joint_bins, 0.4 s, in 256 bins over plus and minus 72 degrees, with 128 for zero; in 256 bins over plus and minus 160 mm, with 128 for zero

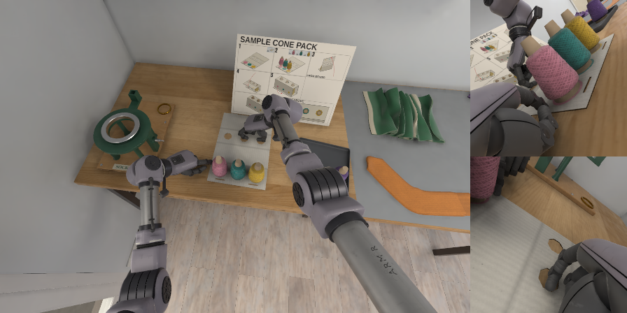R joints 56 -1 28 34 -68 -69, 681 -164 -2, 0 0 -100, 48 88 0, 19, tips 16 22 109, 23 67 110, 5 43 68, -11 40 60, -27 37 55. L joints 26 -5 74 47 -76 -68, 585 69 -12, 13 -30 -95, -37 87 -32, 0, tips 33 -78 95, 27 -111 121, 5 -40 64, -11 -38 59, -27 -36 55. Torso joints 516. Base. Camera 224 -11 731, 47 -8 -88, -18 -98 0

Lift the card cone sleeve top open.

111 126 169 120 116 137 10 128 130 127 128 126 127 128 128 126 128 128 127 128 129 127 128 128 128 128 128 128 0 128 128 128 128 130 127 128 128 128 128 128 128 128 128 128 128 128 128 128
